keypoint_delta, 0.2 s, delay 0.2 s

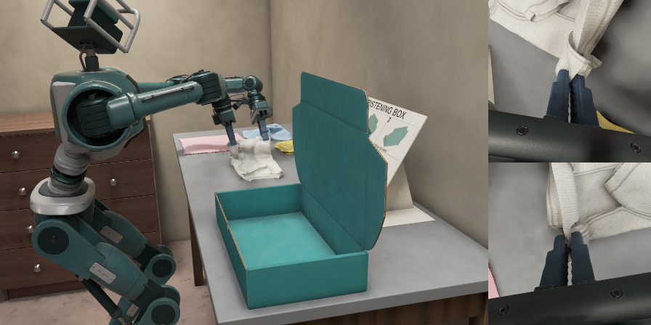R -59 421 1646, 22 97 -2, 21 -6 -98, 6. L 57 419 1671, 17 86 -49, -18 51 84, 5. Base. Camera 497, -1 29 96, 100 4 0

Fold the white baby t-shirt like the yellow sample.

R500496496503499494502499503 L501495495499498497497503504 B500500500
